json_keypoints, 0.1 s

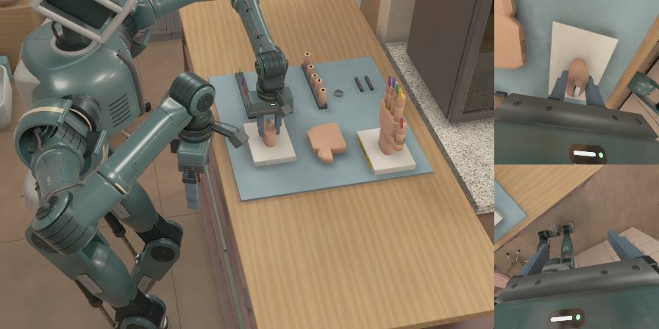R 353 -298 1219, 1 0 -100, 0 -100 0, 110. L 439 163 940, 0 0 -100, -94 -33 0, 32. Base. Camera 574 -1240 2215, -10 70 -70, 99 13 0
{"right": {"points": [351.9, -298.1, 1338.8, 352.5, -233.3, 1218.6, 352.5, -363.3, 1218.9]}, "left": {"points": [438.8, 163.2, 1060.5, 414.4, 154.9, 940.5, 463.0, 171.9, 940.5]}, "base": [0.0, 0.0, 0.000]}

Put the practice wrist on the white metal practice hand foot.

{"left": {"points": [438.6, 163.5, 1059.0, 428.8, 160.9, 939.0, 447.7, 167.5, 939.0]}, "base": [-0.1, -0.3, 0.000]}
